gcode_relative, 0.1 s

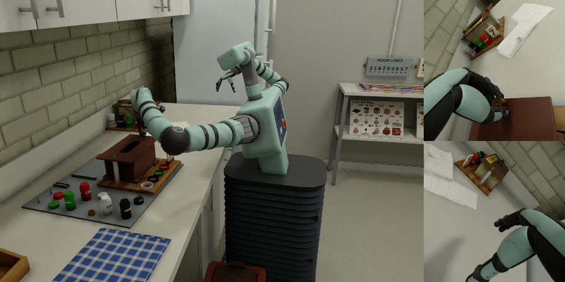R 326 -392 193, 0 0 -100, 100 0 0, 81, tips 13 -10 103, 18 89 104, 3 90 105. L 519 236 141, 0 1 -100, -66 76 1, 13, tips 15 -27 104, 20 -52 105, 5 -53 105. Base. Camera -151 1392 640, 28 -88 -38, -95 -30 -1

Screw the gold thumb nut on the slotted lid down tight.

T2 G91 G1 X0.0 Y0.5 Z0.0 A0.0 B0.3 C-7.7 S0.0
T2 M100 (thumb) -0.1 7.3 3.0
T2 M100 (index) 1.1 -4.1 1.8
T2 M100 (middle) 0.9 -4.7 2.7
